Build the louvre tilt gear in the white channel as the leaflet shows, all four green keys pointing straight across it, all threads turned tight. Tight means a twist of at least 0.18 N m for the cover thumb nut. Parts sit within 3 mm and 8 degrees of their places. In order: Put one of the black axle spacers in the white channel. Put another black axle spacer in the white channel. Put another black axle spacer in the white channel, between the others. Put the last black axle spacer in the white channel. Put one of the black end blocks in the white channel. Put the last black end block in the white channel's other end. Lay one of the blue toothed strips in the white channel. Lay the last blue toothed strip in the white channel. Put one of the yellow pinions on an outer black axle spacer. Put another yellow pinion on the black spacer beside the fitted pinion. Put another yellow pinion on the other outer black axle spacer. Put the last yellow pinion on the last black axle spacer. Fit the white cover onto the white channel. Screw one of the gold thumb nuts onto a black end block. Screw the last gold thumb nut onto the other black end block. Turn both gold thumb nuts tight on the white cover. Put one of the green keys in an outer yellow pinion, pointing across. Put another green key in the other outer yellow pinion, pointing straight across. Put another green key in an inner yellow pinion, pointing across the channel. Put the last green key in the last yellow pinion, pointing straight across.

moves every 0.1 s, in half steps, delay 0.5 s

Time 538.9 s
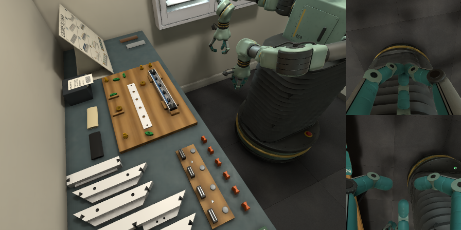C550 R556661509500600500600500496038t500473633i523514633m477514632e571600577 L573681450500600500431500573000t500509647i507497647m494497647e591597386

R502556499e499562498 L502558499e500562500
R502558499e499562498 L502558499e500562500
R502554499e499560498 L502554499e500560500
R502546499e499558498 L502548499e500554500
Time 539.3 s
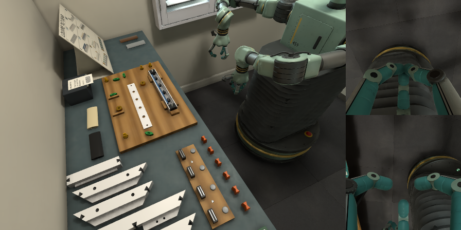C550 R556670509500600500600500496038t500473633i523514633m477514632e571609577 L573690450501600500431500573000t500509647i507497647m494497647e591606386

R502538499e499548498 L502538499e500546500
R502526499e499536498 L502526499e500534500
R502516499 L502516499
hold
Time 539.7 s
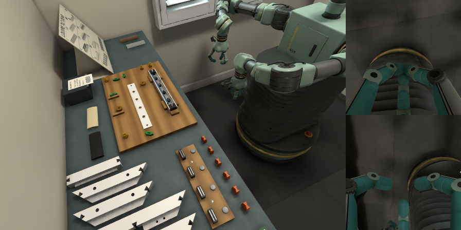C550 R556679509500600500600500496038t500473633i523514633m477514632e571619577 L573700450501600500431500573000t500509647i507497647m494497647e591615386

L502502499
hold
hold
R503518497500512500500
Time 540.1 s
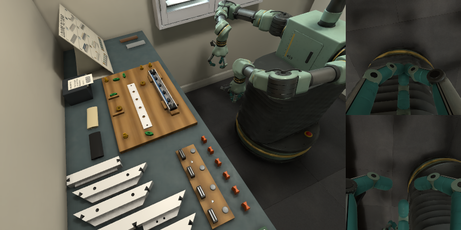C550 R556686509500600500600500496038t500473633i523514633m477514632e571627577 L573706450500600500431500573000t500509647i507497647m494497647e591623386

R502538495500524500500
R501566491500540500500
R500586489500552500500
R501606487500564500500
R501620487500574500500
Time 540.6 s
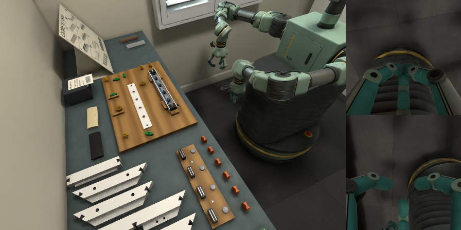C550 R556687509500600500600500496038t500473633i523514633m477514632e571628577 L573708450500600500431500573000t500509647i507497647m494497647e591624386

R501632485501582502500
R501640485501588502500
R500644483499590503500e492582469
R502644482498590501500e496584467
